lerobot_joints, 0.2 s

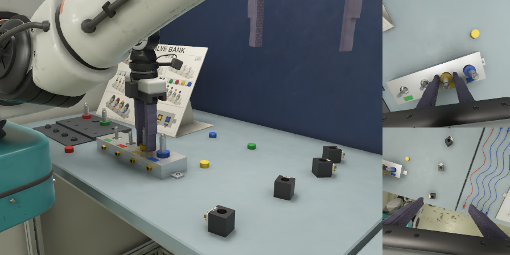R joints 163 63 -132 92 -61 115 -156, 360 -420 309, 0 0 -100, 0 -100 0, 128. L joints 105 7 -106 87 106 -77 57, 442 -18 40, 0 0 -100, -32 -95 -1, 39. Torso joints 357. Base. Camera -188 -635 339, 77 58 -28, 60 -80 1
{"right_j1.pos": 162.7, "right_j2.pos": 63.2, "right_j3.pos": -131.8, "right_j4.pos": 91.7, "right_j5.pos": -60.6, "right_j6.pos": 115.2, "right_j7.pos": -156.3, "right_grip.pos": 100, "left_j1.pos": 104.7, "left_j2.pos": 7.2, "left_j3.pos": -106.4, "left_j4.pos": 86.9, "left_j5.pos": 105.6, "left_j6.pos": -77.0, "left_j7.pos": 57.1, "left_grip.pos": 30, "t1.pos": 356.6, "forward.pos": 0.0, "left.pos": 0.0, "turn_left.pos": 0.0}

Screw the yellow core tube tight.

{"right_j1.pos": 162.7, "right_j2.pos": 63.2, "right_j3.pos": -131.8, "right_j4.pos": 91.7, "right_j5.pos": -60.6, "right_j6.pos": 115.2, "right_j7.pos": -156.3, "right_grip.pos": 100, "left_j1.pos": 106.5, "left_j2.pos": 6.5, "left_j3.pos": -108.6, "left_j4.pos": 86.8, "left_j5.pos": 107.8, "left_j6.pos": -75.3, "left_j7.pos": 81.8, "left_grip.pos": 30, "t1.pos": 356.5, "forward.pos": 0.0, "left.pos": 0.0, "turn_left.pos": 0.0}
